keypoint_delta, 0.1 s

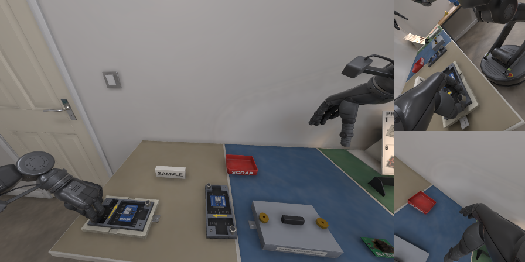R 368 188 334, 0 100 0, 10 0 100, 96, tips 15 -12 123, 21 106 124, 4 106 125, -13 107 122, -28 104 102. L -353 455 252, 0 100 1, -99 0 13, 9, tips 13 -34 123, 24 -58 125, 7 -57 125, -10 -43 56, -22 -42 51. Base. Camera 498, -1 48 88, 100 2 0

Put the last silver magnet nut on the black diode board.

R500500500500500499500500499 L500500499512500508488500492t503487496i498509497m500509496r500500500l501500500 B500500500
